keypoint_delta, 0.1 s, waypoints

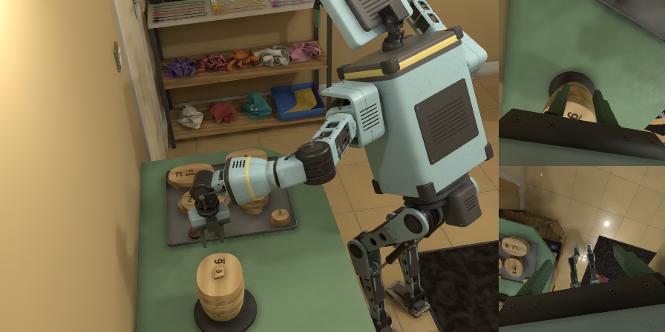R 236 933 2088, 0 100 0, 79 0 61, 110. L -201 1208 1207, 0 100 -1, 95 0 31, 42. Base. Camera 1395, -5 61 79, 100 8 0

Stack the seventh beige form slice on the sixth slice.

R500500500500500500500500500 L494508529497500510502501496 B500500500
